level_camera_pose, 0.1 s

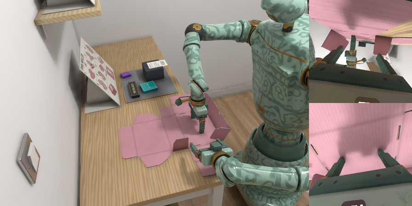R 129 805 886, 0 100 0, -23 0 97, 100. L 136 750 703, -23 32 92, -97 -10 -21, 101. Base. Camera 819, -5 60 80, 100 9 0
R532701472500600500477500597100 L534688426477532592403490479101 B500500500

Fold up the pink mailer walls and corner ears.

R533704472501600499477502597100 L522690423478527594402496479109
